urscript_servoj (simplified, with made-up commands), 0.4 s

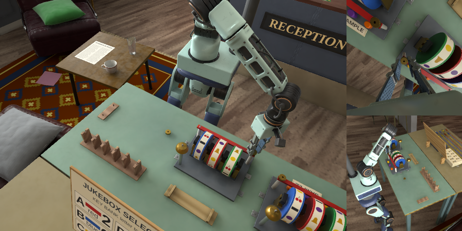R joints -9 50 55 102 -49 55 38, 362 367 117, 0 0 -100, 72 -69 0, 24. Torso joints 425. Base. Camera 941 279 855, -59 -27 -76, -46 88 5
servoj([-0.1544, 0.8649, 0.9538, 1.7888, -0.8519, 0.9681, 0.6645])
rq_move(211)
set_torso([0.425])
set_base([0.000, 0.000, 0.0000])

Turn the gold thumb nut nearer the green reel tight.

servoj([-0.2696, 0.7699, 0.7660, 1.7852, -0.6733, 0.8730, 1.4462])
rq_move(255)
set_base([0.000, 0.000, 0.0001])
